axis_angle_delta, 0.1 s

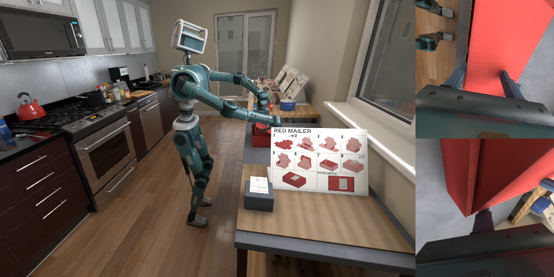R 638 -84 78, 23 66 -72, -43 73 53, 0. L 521 -25 131, -2 0 -100, 100 0 -2, 71. Base. Camera 415 -1383 648, -19 89 -42, 98 18 -6

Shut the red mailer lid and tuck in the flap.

right position: -0.2 0.2 -0.3; rotation: -0.18 0.72 0.67 0.5; gripper: 0.0
left position: -0.3 0.0 -1.1; rotation: -0.01 -1.00 0.00 3.4; gripper: 7.4
base: 0.0 0.0 0.0
